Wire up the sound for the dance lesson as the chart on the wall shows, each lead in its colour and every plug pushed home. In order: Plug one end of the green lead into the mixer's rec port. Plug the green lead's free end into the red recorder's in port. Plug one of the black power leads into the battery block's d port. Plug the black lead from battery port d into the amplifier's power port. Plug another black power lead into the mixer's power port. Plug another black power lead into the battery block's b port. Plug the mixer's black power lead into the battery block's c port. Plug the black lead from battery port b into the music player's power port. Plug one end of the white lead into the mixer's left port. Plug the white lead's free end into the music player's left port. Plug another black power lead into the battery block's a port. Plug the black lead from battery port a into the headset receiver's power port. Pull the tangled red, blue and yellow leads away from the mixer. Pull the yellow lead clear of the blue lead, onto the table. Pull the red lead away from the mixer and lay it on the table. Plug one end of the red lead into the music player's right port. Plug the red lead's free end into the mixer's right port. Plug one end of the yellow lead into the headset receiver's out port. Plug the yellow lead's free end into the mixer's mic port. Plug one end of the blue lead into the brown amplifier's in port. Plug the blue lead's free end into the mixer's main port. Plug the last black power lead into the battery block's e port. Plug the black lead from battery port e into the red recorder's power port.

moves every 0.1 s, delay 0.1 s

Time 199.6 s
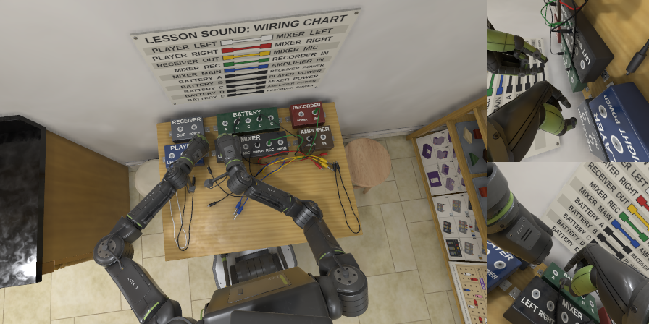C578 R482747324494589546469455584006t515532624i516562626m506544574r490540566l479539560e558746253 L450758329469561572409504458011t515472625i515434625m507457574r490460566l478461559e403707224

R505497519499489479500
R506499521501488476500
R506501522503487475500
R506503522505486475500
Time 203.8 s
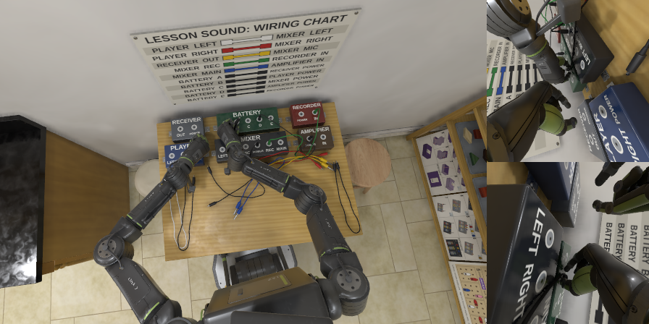C578 R491769348540561568415497553006t513532625i516562626m506544574r490540566l479539560e558733266 L450758329469561572409504458011t515472625i515434625m507457574r490460566l478461559e403707225

hold
Rt504500500
hold
hold
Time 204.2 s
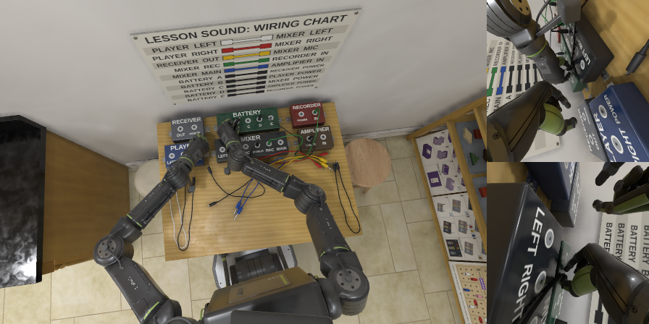C578 R491769348540561568415497553006t514531624i516562626m506544574r490540566l479539560e558733266 L450757329469561572409504458011t515472625i515434625m507457574r490460566l478461559e403707224

R501501498i499500499
R501502498t502505500i500494500
Ri501495500
Rt502505500i501495500
R502502499t501505500i501492499
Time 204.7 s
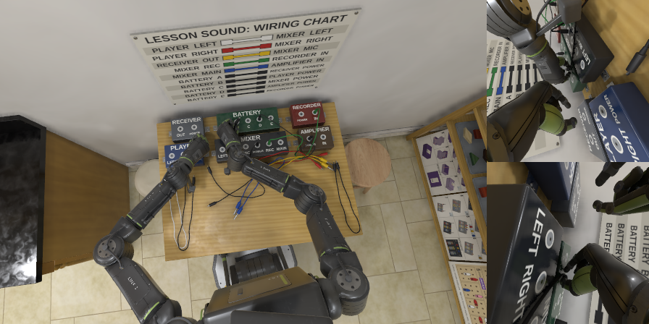C578 R491769348540561568415496553003t514534624i515560626m506544574r490540566l479539560e558733266 L450757329469561573409504458011t515472625i515434625m507457574r490460566l478461559e403707224

Rt501505500
Rt501505500i501492499
Rt501505500
Rt501505499i501491498
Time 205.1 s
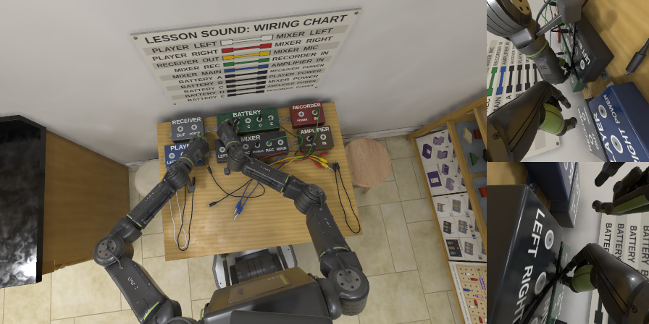C578 R491769348540561569415496553000t514538625i516557627m506544574r490540566l479539560e558733266 L450758329469561572409504458011t515472625i515434625m507457574r490460566l478461559e403707224

Rt502511497i502485496m500500498r500500498l500500498
Rt503515494i504481493m500500497r500500497
Ri503481493m500500497r500500497l501500497
Rt502515494m500500497r500500497
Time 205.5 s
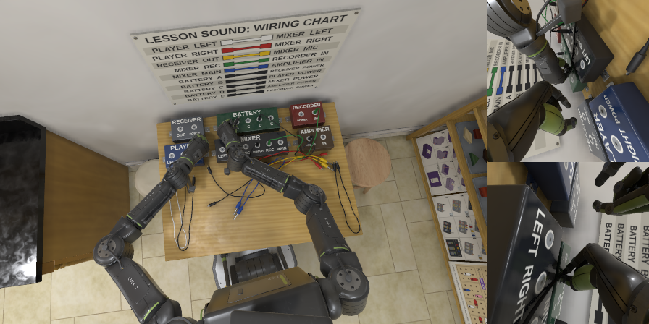C578 R491769348540561569415496553000t514539625i517555627m506544572r490540564l479539558e558733266 L450758329469561572409504458011t515472625i515434625m507457574r490460566l478461559e403707224

Rm500500497r500500497l501501498
Rm500500497r500500497l500500498
hold
R502500499t503516494i503482493m500500497r500500497l500500498 L501497500t500497500i500502500
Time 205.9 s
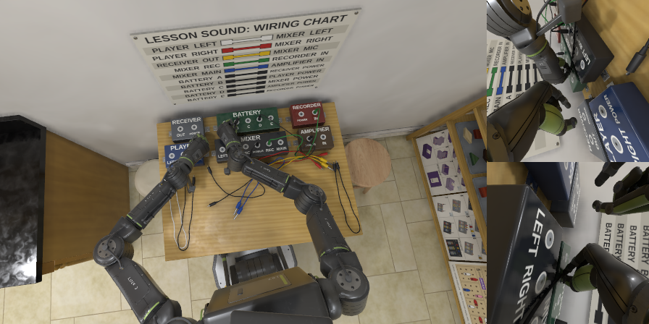C578 R491769348540561569415496553000t513539624i516554626m506544568r490540561l479540555e558733266 L450758329469561572409504458011t515472625i515434625m507457574r490460566l478461559e403707224

R503497499t503517494i503481493m500500497l500501498 L501494501499499498500t501493498i501506498m500500499r500499498l501500499
R503493499498501501500m500500497r500501497l500501498 L502491502497498497500t500497500i500502500m499500500r500499500l501500500
R503490499m500501498l500501498 L502491502496497496500t501494499i501506499m500500499r500500499l500500499
R505488498496502502500t503515495i495487494m500501498 L503491503496497495500t500501500i500498500m500500501r500500501l500500501
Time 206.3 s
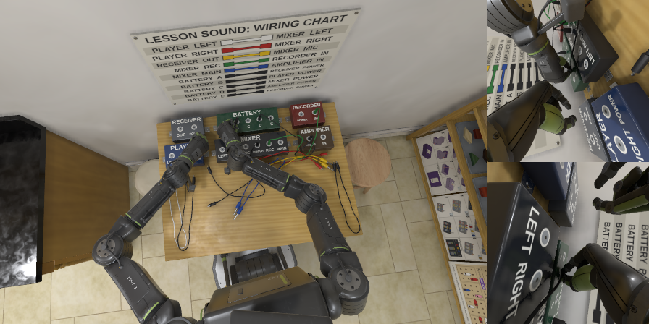C578 R491767348540562568415496553000t513541624i524550626m506544565r490540558l479540553e558732266 L451756330469564571410505457004t516467624i516438624m506457573r490459565l479461559e403705225

R506479500494503503500t504508498i496495497r499501499l500501499 L503491504496496494500t500495499i501505499m500500499r500500499l500500499
R508474500491504506500t505508498i498492496r499502499 L502490505495496493500t499500500i500500501m500500501r500500501l500500501
R510471499488506508500t508509498 L502491506494495491500t500494499i500505499m500500498r500500498l500500499
R512469499485508511500t508509497i501493497 L503489507494494490500t499504501i499497501m500500501r500500501l500500501
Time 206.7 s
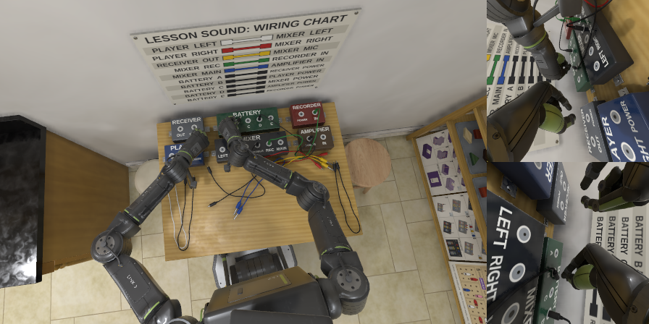C578 R493761348539570560418497557000t508548622i519544623m506545563r490542556l478542551e560730268 L451753332472571565413510451000t515464623i516441624m506457573r490460565l479461559e404700228

R513468498483510513500t506494502i497507502m500500502r500500502l501499502 L504490507494494489500t500505501i499497501
R512469498481511515500m500499506r500499505l501498504 L503490508494494488500
R509471498480511517500t507506499i499495498m500499506r500498506l501498505 L503490508494493488500
R506474498481511519500t506501501i500501501m500500502r500500501l500500501 L503491508494493487500
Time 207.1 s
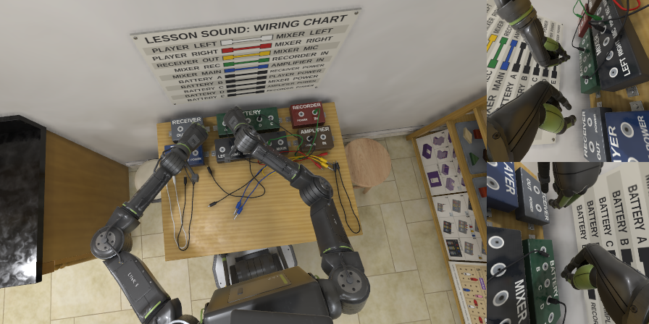C578 R498748346530589535427497569000t508547622i518545623m506544565r490542558l479541553e561724272 L452749335480581556421520442005t515468624i515438626m506457574r490460566l478461560e407696232

R505477499482512520500t507500501r500500499 L503492508495493487500
R503481501482512520500t506495502i500506502m500500501r500500501l500500501 L503492508496493487500
R501485502483512521500t506495501i500506502m500499503r500499503l501499503 L503493507496493486500
R499489505485512523500m500499504r500499504l501499504 L502494507497494486500
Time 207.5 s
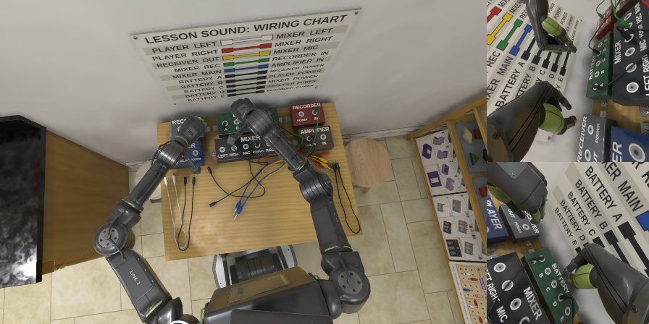C578 R498739345505600505441499581000t508547623i518546624m506544568r490541560l478540555e560721274 L454746339491588547432530433006t515468624i515438626m506457574r490460566l478461560e409694234

R499494507485512524500t505496501m500500504r500499503 L503495507498494487500
R499501510486512524500i501505502r500500502 L503495507498494488500
R499510512488512524500t505497501 L503496505498494489500
R499519512491511521500t504497501i501505502 L502498504499494489500
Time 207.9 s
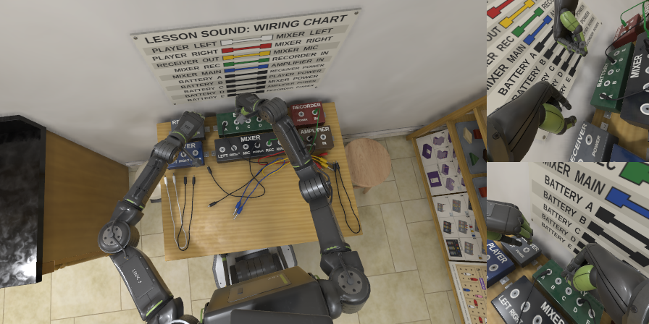C578 R496736348469594485457500590000t508546622i519546624m506544573r490540565l479539559e559721274 L455744343505590543446539426006t515468624i515438626m506457574r490460566l478461560e411697235

R500527510494508517500t504499500i501503501m500500499r500500499 L502500504500495490500
R500530507496506512500i501502501m500500497r500500498l500500498 L502501504500496492500
R501527503498503506500t503498501i500503501 L502502502500496493500
R501521501499502503500i500504501 L501504501500497494500
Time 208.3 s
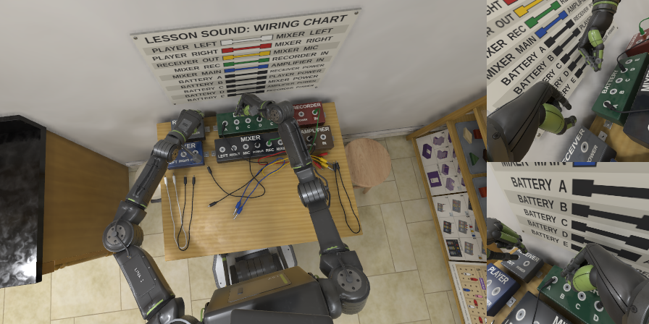C578 R495747353443580481469501595000t509546621i520545624m506544572r490540564l479539558e559727270 L456744345515589543458545421006t515468624i515438626m506457574r490460566l478461560e412700236

R501516499500501501500r500500499 L501507500500498496500
R500511498 L502505500501499498500
Ri501505502 L502501499
L501500498500500500500
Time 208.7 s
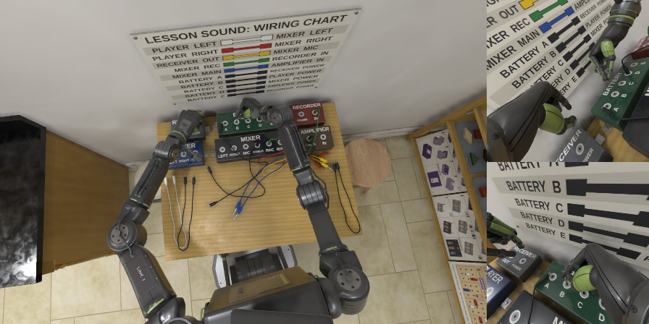C578 R495755353441578481470501595000t509545621i520544623m506544570r490540563l479539557e558729269 L456747347520588544464548420006t515468624i515438626m506457574r490460566l478461560e414704236

hold
Rt502498500
Ri501504501
hold
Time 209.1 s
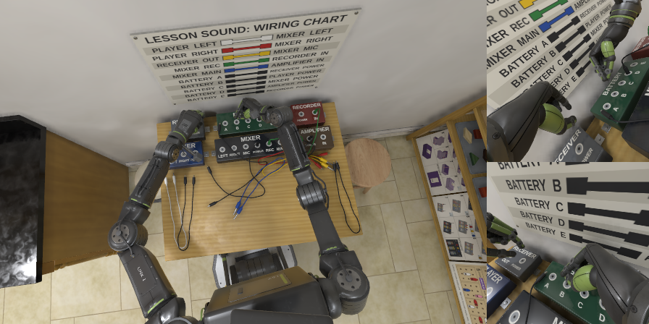C578 R495755353441578481470500595000t509546621i521546624m506544570r490540562l479539557e558729269 L456747347520588544464548420006t515468624i515438626m506457574r490460566l478461560e414704236

Rt502499501i501502501l500501499
Rm500500499r500501499
Rm500500498
Rr500501499l501500499
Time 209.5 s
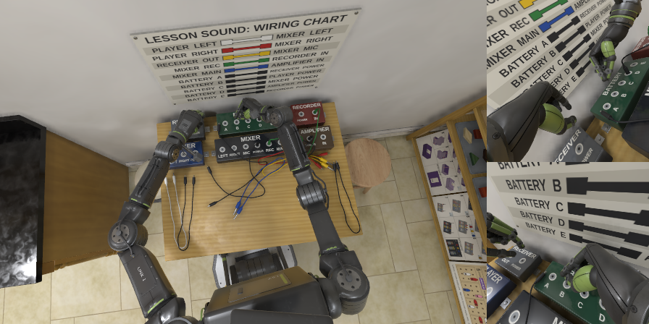C578 R495755353441579481470501595000t509546621i521546624m506544570r490541562l478540556e558729269 L456747347520588544464548420006t515468624i515438626m506457574r490460566l478461560e414704236

Rr500500499
hold
hold
Ri500501500
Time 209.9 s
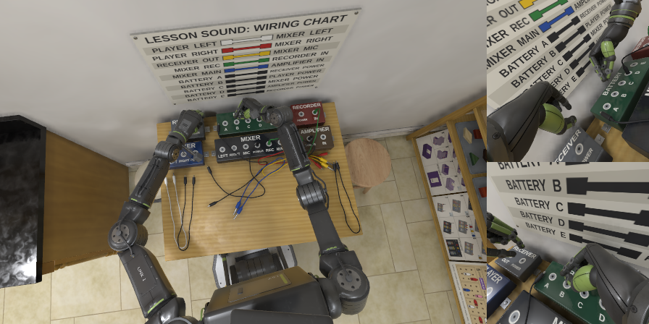C578 R495755353441579481470501595000t510546621i522548625m506544568r490541561l479540555e558729269 L456747347520588544464548420006t515468624i515438626m506457574r490460566l478461560e414704236

hold
R500498496500499499500i500502501 L500497496
R498497490501496496500t502493501i500506502m500500502r500500502l500500501 L497493491498499499500e493490498
R496495483502492492500t502486502i499513503m500500504r500499503l500499503 L493489485497498498500
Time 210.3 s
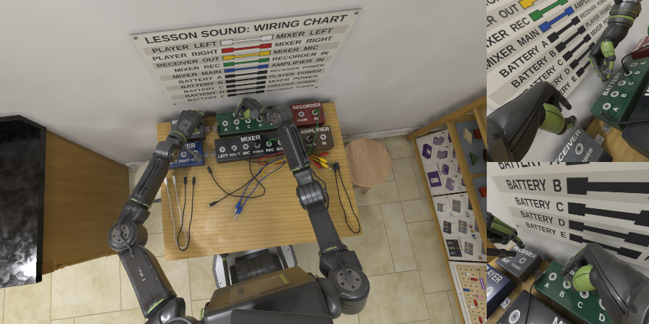C578 R495755353442579481469501595000t510546621i521548625m506544568r490541561l479540555e558729269 L456747346520588544464548420006t515468624i515438626m506457574r490460566l478461560e414704235

R495494476502487488500t502484502i499515502m500500505r500498503l500499504 L488488480496497498500
R494493471503484485500t501489501i498511500m500500504r500499503 L486489474494497497500
R495492469505481483500t501495500i498506499e502492505 L482489469492497495500
R497493469506479481500t501499500i498502499 L480488465492496495500
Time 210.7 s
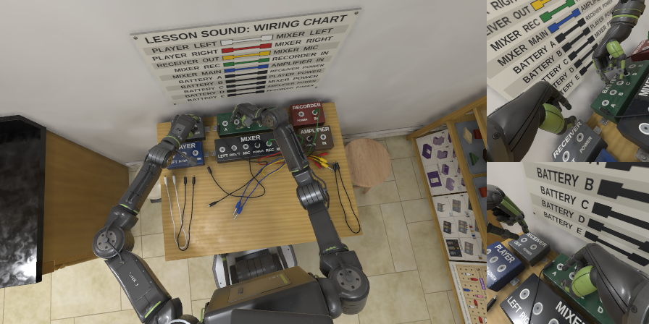C578 R493753343460588475454504589008t512530623i520563627m506544574r490539564l479539559e559729269 L451743339522589539469544416006t515468624i515438626m506457574r490460566l478461560e405697230

R499493471507477480500t502500501r500501501 L478488462491496494500
R498494474509476480500i498500500 L477488461491496494500
R498494480511476480500 L477489461491495494500
R498495484513476481500t501501500i498499500 L478489461491495493500
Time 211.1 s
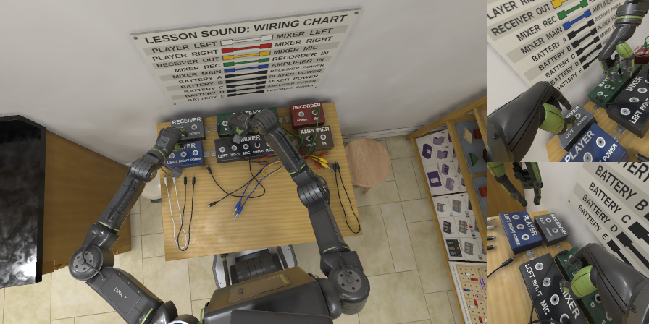C578 R493751332496598478429513570010t514529624i518565626m506544574r490540566l479539559e559726271 L442739323528592529478536409006t515468624i515438626m506457574r490460566l478461560e394692217

R497496490515476482500 L477489462491496493500e483491466
R495497494515476483500t501501500i498499499 L477490462491496493500
R491498498516476484500 L477491462491496493500
R487500501518477485500 L477491462492496492500
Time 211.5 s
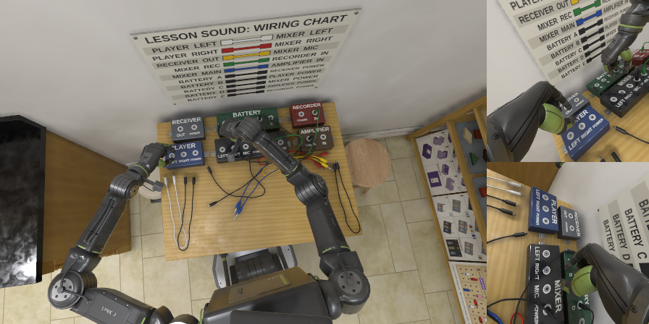C578 R492750328528596504413523545009t514530624i516564626m506544574r490540566l479539559e556722273 L431735306536591520488526404006t515468624i515438626m506457574r490460566l478461560e386688201

R483501504519477487500 L476491461492496492500
R479503505519477489500 L476491461492495492500
R475505506519478491500 L477492461492495492500
R474507505518480493500 L478493462493496492500
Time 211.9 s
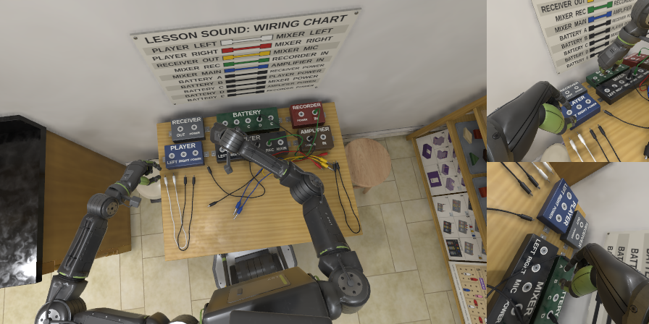C578 R485751331539583541408533520008t515530624i515563625m506544574r490540566l479539559e552719274 L421731289545588513498515401006t515468624i515438626m506457574r490460566l478461560e382687184

R475508504516483495500 L478494464493496491500
R478510503513486496500 L479495466494496492500
R483511501510489498500 L482497470495497493500
R489512500507493499500 L486498475496498494500
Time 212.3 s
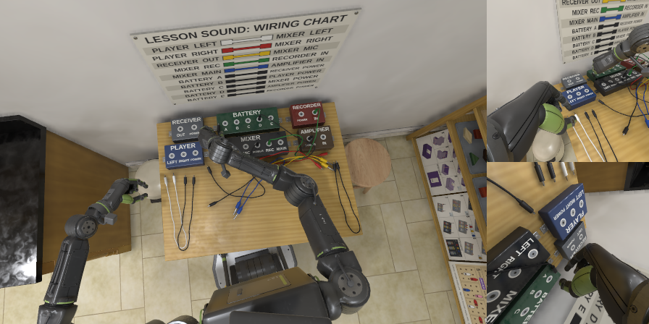C578 R473754335532566568408539504008t515530624i515563625m506544574r490540566l479539559e547720272 L411729272556583508506506400006t515468624i515438626m506457574r490460566l478461560e382686169

R494511499504496500500 L490500481496498496500
R497509499502498500500 L494501487497499497500
L498501494
L500500498
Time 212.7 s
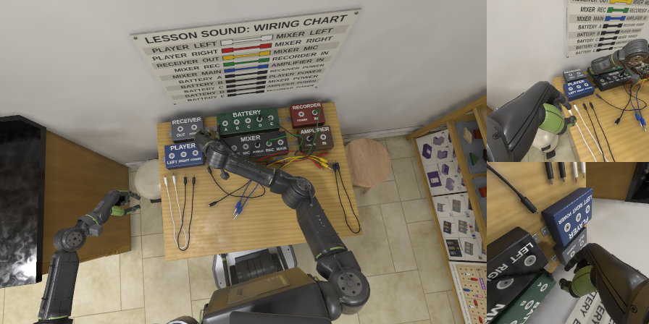C578 R469759335527561575409541501008t515530624i515563625m506544574r490540566l479539559e546722271 L406729264561579506509500400006t515468624i515438626m506457574r490460566l478461560e383685162

hold
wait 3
R502499500
hold
hold
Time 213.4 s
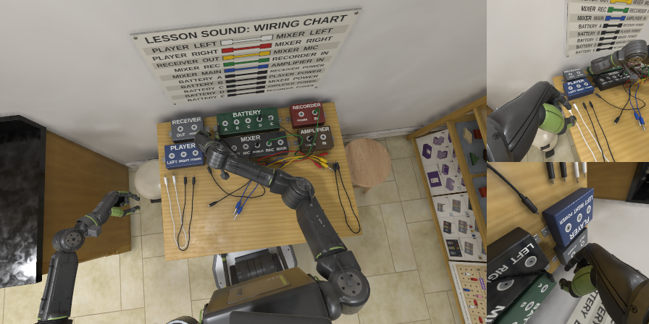C578 R469759335527561575409541500008t515530624i515563625m506544574r490540566l479539559e546722270 L406729263562579505509500400006t515468624i515438626m506457574r490460566l478461560e383685162

hold
R503502500
R506507501
R508511503
R508512503
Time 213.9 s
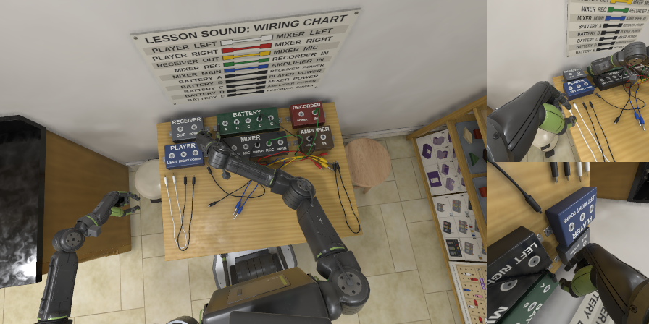C578 R471762336527561575409540500008t515530624i515563625m506544574r490540566l479539559e546723270 L406729263562579505509500400006t515468624i515438626m506457574r490460566l478461560e383685162

R508512503501500500500
R508512503
R508512503
R507510502
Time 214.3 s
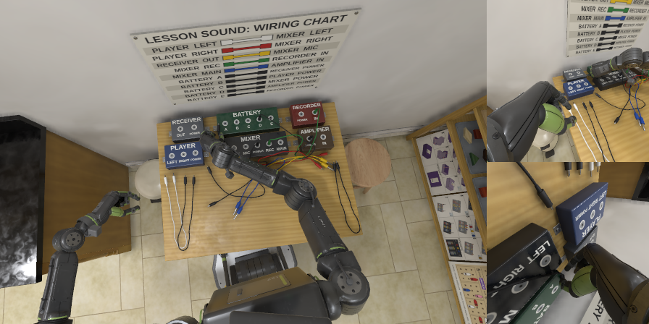C578 R474768338527560575409541501008t515530624i515563625m506544574r490540566l479539559e548725269 L406729263562579505509500400006t515468624i515438626m506457574r490460566l478461560e383685162

R505507501
R503504501501500500500
hold
hold
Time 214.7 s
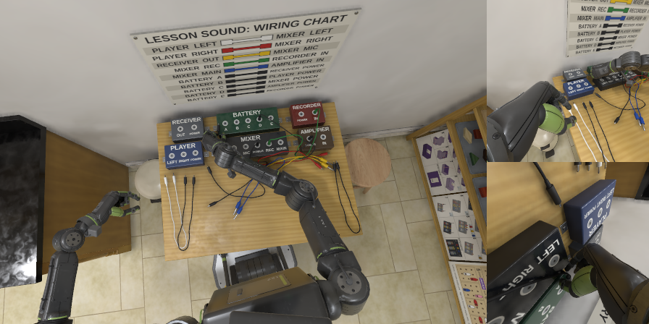C578 R475771339528559576409541501008t515530624i515563625m506544574r490540566l479539559e549726269 L406729263562579505509500400006t515468624i515438626m506457574r490460566l478461560e383685162

R501499498
Rt500504500i500496500
hold
Rt500504500i500501500
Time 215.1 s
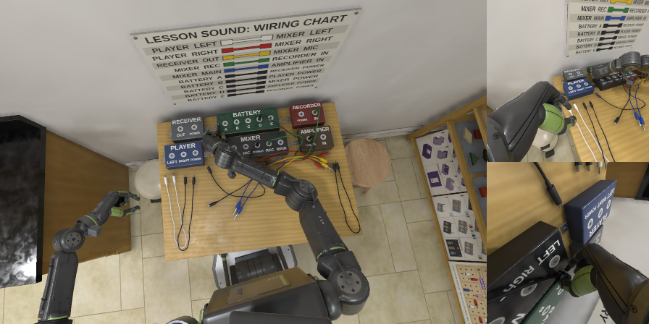C578 R475771339527559576409541501006t515532624i515563626m506544574r490540566l479539559e549726269 L406729263562579505509500400006t515468624i515438626m506457574r490460566l478461560e383685162

Rt500504500
Rt500504500
Rt500504500
Rt500505500
Rt501505500
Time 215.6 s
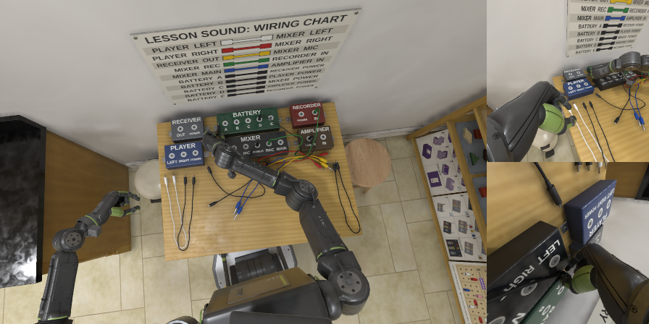C578 R475771339528559576409541501002t514536625i515564625m506544575r490540566l479539559e549726269 L406729263562579505509500400006t515468624i515438626m506457574r490460566l478461560e383685162

Rt501506500
Rt501503499i500498500
Rt501507497i501493498m500500498r500500499l500500499
Rt502511496i502489497m500500497r500500497l500500497
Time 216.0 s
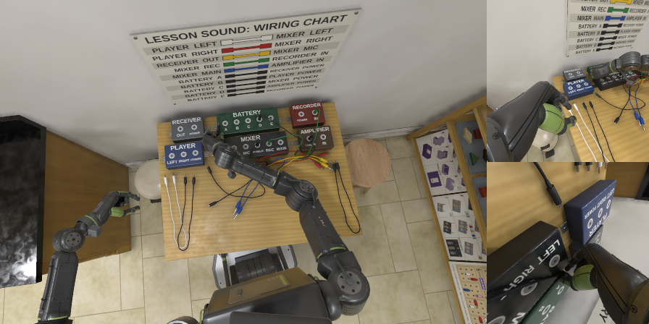C578 R475771338528559576409541501000t514538625i515564626m506544574r490540566l479539559e549726269 L406729263562579505509500400006t515468624i515438626m506457574r490460566l478461560e383685162

Rt502514495i502487496m500500497l501500497
Rm500500497r500500497
Rm500500497r500500497l501501498
Rm500500497l500500498
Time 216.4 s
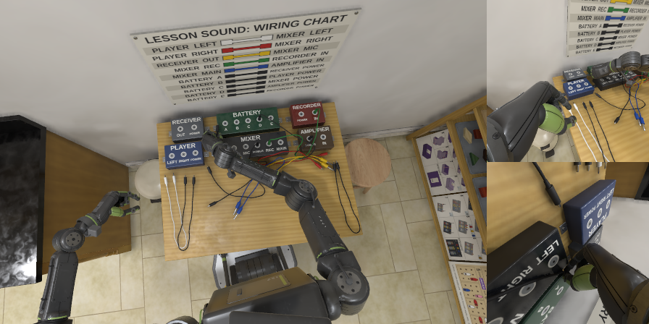C578 R475770339527559576409541501000t513545623i516558624m507544570r490540563l479539556e549726269 L406729263562579505509500400006t515468624i515438626m506457574r490460566l478461560e383685162

Rm500500497r500500497l500500498
Rm500500497r500500497l500500498
Rm500500497l500501498
R502499499t504508497i502491497m500500497r500501497l500501498
R502497499t504509497m500500497
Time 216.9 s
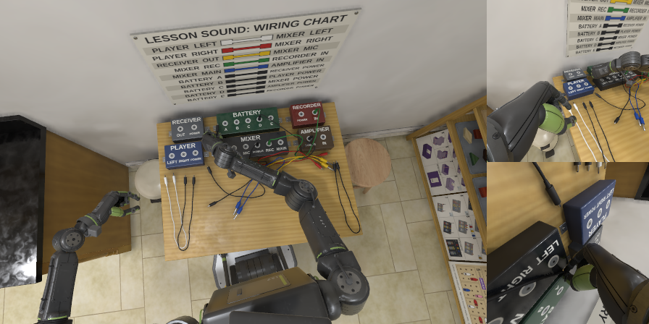C578 R475770339527559576409541501000t513545622i516558624m507544566r491540559l479540553e549726269 L406729263562579505509500400006t515468624i515438626m506457574r490460566l478461560e383685162

R501495498l500501499
R500493497m500501498r499501499l500501499
R498491497t502505498i500493498
R497489497t501501499i499497499r499501499
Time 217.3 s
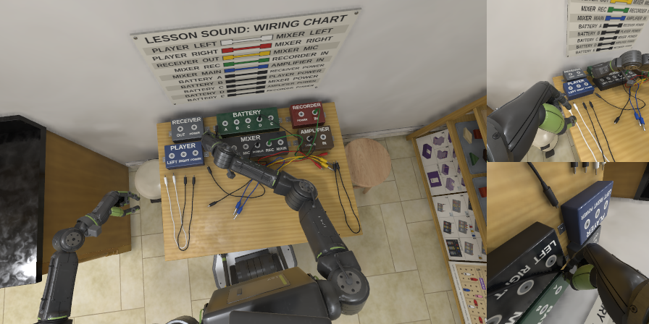C578 R475769338528559576409541501000t514547622i517557624m507545563r490541557l478541551e549726269 L406729263562579505509500400006t515468624i515438626m506457574r490460566l478461560e383685162

R496488497t501500500i499499500m500500501r500501500
R497488497i500499500r500501501l500500501
R498491498m500499502
Rr500500501
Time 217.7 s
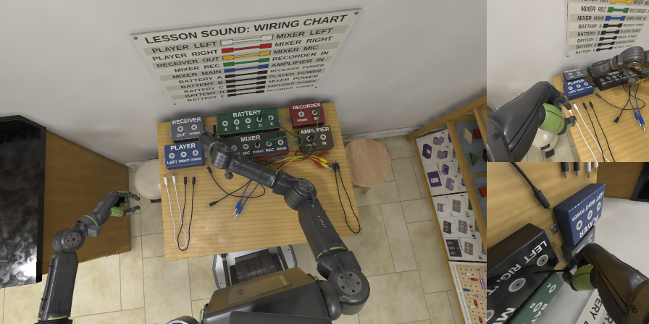C578 R473764337527559576409541501000t514545623i516557624m507545563r490542557l478541552e548725270 L406729263562579505509500400006t515468624i515438626m506457574r490460566l478461560e383685162

hold
hold
Rm500500501l501500501
hold
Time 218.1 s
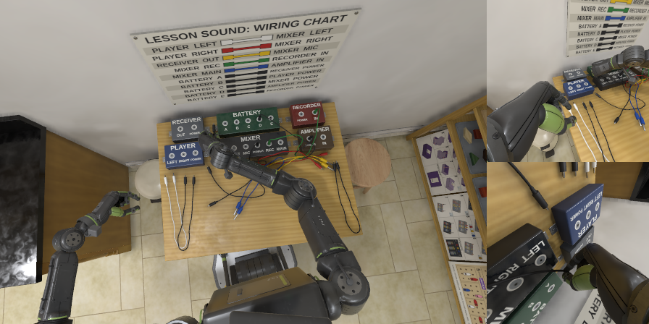C578 R472764337527559576409541501000t514545623i516557624m507544564r490542558l478541552e548724270 L406729263562579505509500400006t515468624i515438626m506457574r490460566l478461560e383685162

R501498499 L502498500
R501495499 L503497503501500501500
R501491499 L505495506501500502500
R502488499 L507495508501501503500
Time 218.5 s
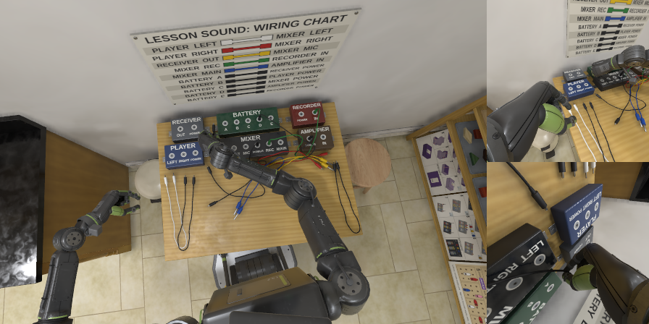C578 R472763337528559576409541501000t514545623i516557624m507544565r490542558l479541553e548724270 L406729265561579506509501400006t515468624i515438626m506457574r490460566l478461560e383685162

R502485500 L509497510502502503500
R503480501501500501500 L511498512503502503500
R504475501502499502500 L511499514503501503500
R507468503504499503500 L513499516503502504500
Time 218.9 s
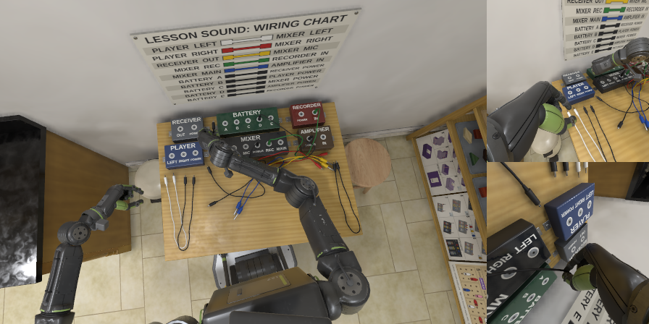C578 R473756337527559576408540501000t514545623i516557624m507544565r490542558l479541553e549722271 L410728270558582507506504400006t515468624i515438626m506457574r490460566l478461560e382685166

R512464506507499505500 L514499518503502505500
R519463509512498509500 L515499520504502505500
R526468512516497512500t501502499i500498499 L516500522504503505500e499499523
R531479513518497514500t502504499i501496499e547512496 L517500522504503505500
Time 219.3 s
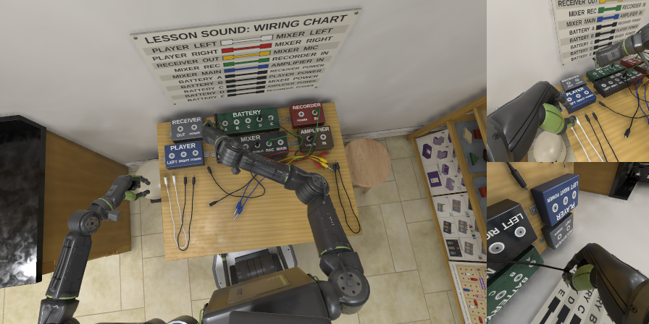C578 R478741341519550585405530503000t514545623i516557624m507544565r490542558l479541553e558721274 L415729278552585509502509400006t515468624i515438626m506457574r490460566l478461560e382687174

R534488512519496515500t502505498i501495498m500501499r500500499l500500499e548517488 L517500522505503506500
R534497508519496514500t502506498i501494498m500501498e543523480 L516502522505503506500
R531502505517497513500t502508497i501493497r500501498 L516502522505502505500
R525506502514497510500t502509497i501492497l500500499 L516503522504502505500
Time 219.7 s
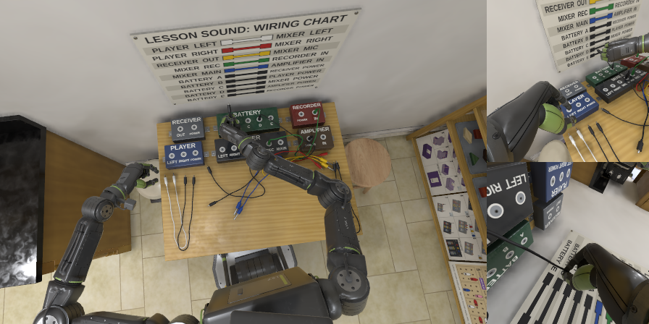C578 R492736346505528596400508503000t515546622i517556624m507545564r490542557l478541552e578728269 L421730289545588512496515401006t515468624i515438626m506457574r490460566l478461560e382686184

R519504501509499506500 L516502522505503505500
R513499503499503503500 L516502522505503505500
R509494505491506502500t501506498i500494498 L516503522505503505500
R510493507485509502500t501504498i500495499 L515503522505503504500
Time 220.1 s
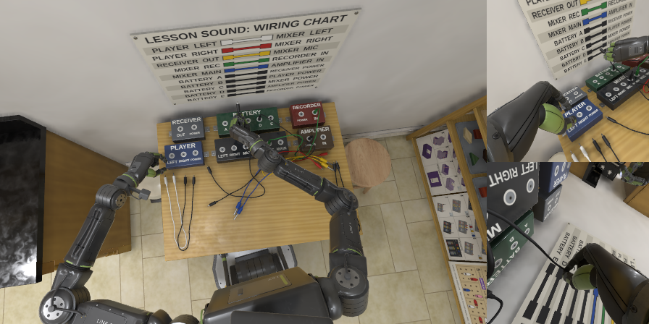C578 R499736347504523597400499505000t515546623i516556624m507545563r490543556l478541551e585734263 L428732299539591516491521403006t515468624i515438626m506457574r490460566l478461560e384687194

R512495507480512502500t500497501i499503501m499499511r500497510l501498508 L516503522505502504500
R514495506475515504500t501501500i500499500m499499509r500497508l501498507 L516502522505502505500
R514496505472517506500t502505498i501496498m500500503r500499503l501500502 L517503521506503505500
R513497503471518508500t501508498i501493498m500500497r500500497l501501498 L516504521506503504500
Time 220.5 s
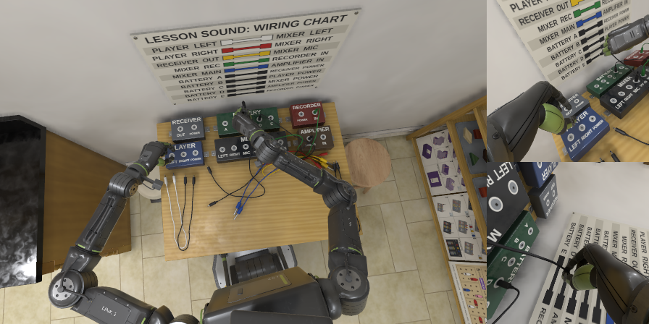C578 R504736350520553583403499525000t515545623i516558624m506544572r490540564l479539557e582728268 L434733310534592521485527405006t515468624i515438626m506457574r490460566l478461560e387689204

R510498500472518510500t501508497i501492497 L516504521505503504500
R506499499480513509500t501510496i501491497m500500497r500500497l500500498 L512502515504502503500
R502499499491505504500t500501501i500499501m500500506r500500505l500499505 L506500506
R501498498498501501500l500499505
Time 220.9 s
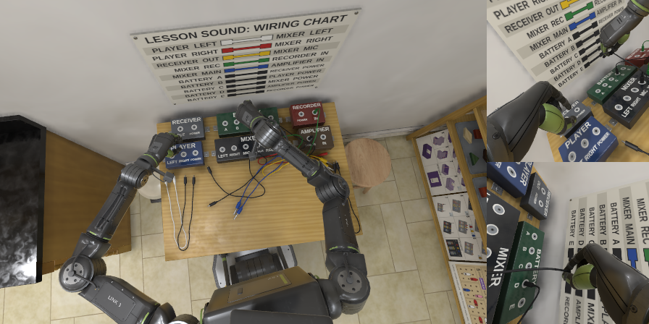C578 R508737350527580554411499545000t515546623i516556624m506544568r490540560l479540554e575723273 L439735318530592525480532407006t515468624i515438626m506457574r490460566l478461560e391691213

Ri500498501
Ri500495500
Ri501494500
Ri501493499
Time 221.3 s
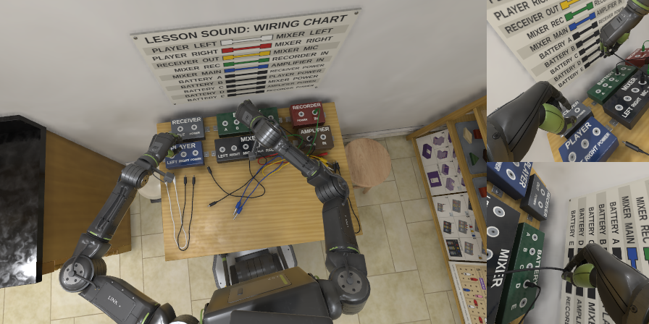C578 R508736349527580554411499545000t515545625i516556626m506544575r490540566l479539559e574722273 L439735318530592526480532407006t515468624i515438626m506457574r490460566l478461560e392691213

Ri501492498
Ri501494498
Rt501509497i502489496m500500498r500500499l500500499
Rt502515494i503484494m500500497r500500497l500500497
